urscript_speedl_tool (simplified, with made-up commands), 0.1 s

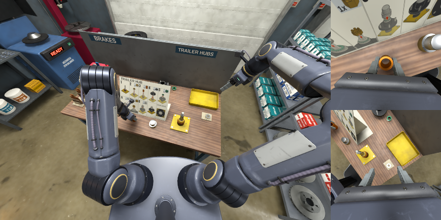R 337 420 457, -25 93 26, 72 0 69, 66. L -245 733 439, 19 95 23, 76 0 -65, 36. Base. Head 0 55. Camera 780, 0 82 57, 100 0 0

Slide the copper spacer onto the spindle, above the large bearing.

right: speedl(in_tool([0.000, 0.000, 0.000, 0.00, 0.00, 0.00]), a=5)
right: rq_move(103)
left: speedl(in_tool([0.105, 0.078, -0.159, -0.09, -0.04, 0.51]), a=5)
left: rq_move(182)
set_base([0.000, 0.000, 0.00])
set_head([0.00, 0.00])
